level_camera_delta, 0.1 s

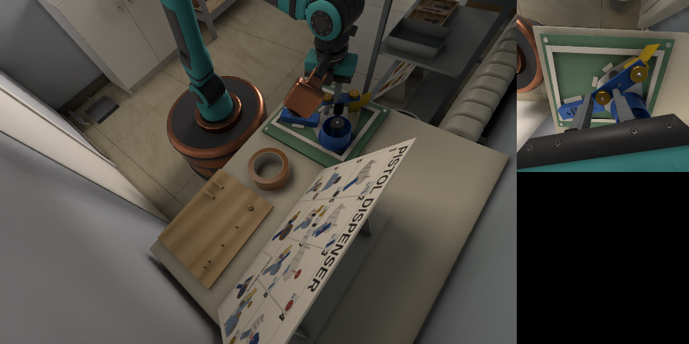R 91 517 491, 0 100 0, 91 0 -41, 36. Camera 605, -17 87 47, 98 19 0

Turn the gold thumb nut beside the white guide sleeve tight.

R500500500500501500501
